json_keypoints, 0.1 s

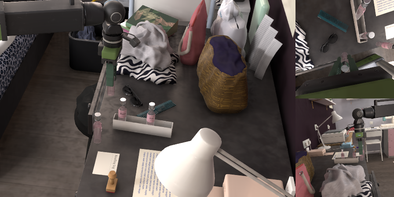R 188 -714 116, 0 0 -100, -97 24 0, 25. Camera -1209 -650 1082, 80 -11 -60, -9 -99 7
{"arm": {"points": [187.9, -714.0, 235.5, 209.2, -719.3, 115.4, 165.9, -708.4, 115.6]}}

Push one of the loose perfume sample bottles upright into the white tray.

{"arm": {"points": [175.3, -730.9, 235.4, 184.7, -733.2, 115.3, 164.9, -728.2, 115.4]}}
